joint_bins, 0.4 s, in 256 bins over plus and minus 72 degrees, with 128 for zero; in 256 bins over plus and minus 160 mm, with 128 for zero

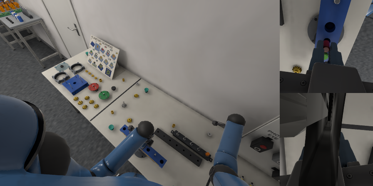R joints 17 22 68 -16 -88 80, 539 -421 80, -3 -27 -96, -99 12 0, 40. L joints -31 -10 120 0 -109 -81, 324 71 136, 0 0 -100, -93 37 0, 13. Torso joints 838. Base. Camera 102 24 908, 59 20 -78, 32 -95 0

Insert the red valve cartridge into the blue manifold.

128 128 128 128 128 128 110 128 128 127 129 129 128 16 128 128 128 128
